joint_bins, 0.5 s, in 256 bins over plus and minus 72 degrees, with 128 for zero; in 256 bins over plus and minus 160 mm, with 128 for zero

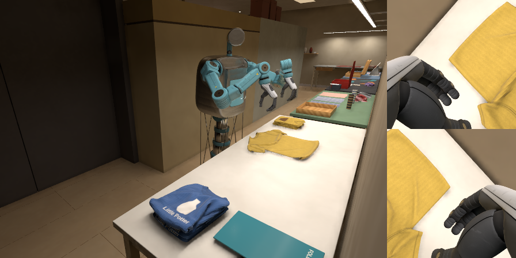R joints 57 38 -37 117 57 -115 49, 432 -207 1084, -34 -2 -94, 94 5 -34, 34, tips 15 22 124, 21 71 125, 4 72 125. L joints 65 28 -49 113 56 -115 59, 434 133 1084, -34 2 -94, -94 5 34, 35, tips 15 -22 125, 21 -72 126, 4 -72 125. Torso joints 380. Base. Camera 940 -1452 1413, -61 71 -34, 76 65 -1

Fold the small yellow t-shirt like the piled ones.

128 127 128 128 128 128 128 91 128 128 128 128 128 128 128 128 128 128 129 128 128 128 128 128 92 128 128 128 128 128 128 128 128 128 128 129 111 106
